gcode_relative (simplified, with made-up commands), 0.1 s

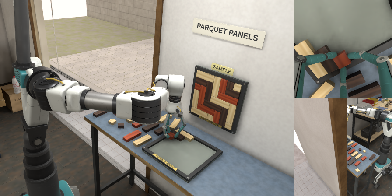R 593 -331 36, 0 0 -100, -64 77 0, 33, tips 0 -24 200, 17 10 198, -21 13 200. Base. Camera -162 -1114 797, 53 71 -46, 81 -58 5

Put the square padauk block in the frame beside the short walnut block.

G91 G1 X-0.3 Y0.1 Z-0.6 A0.0 B0.0 C0.0 S17.6
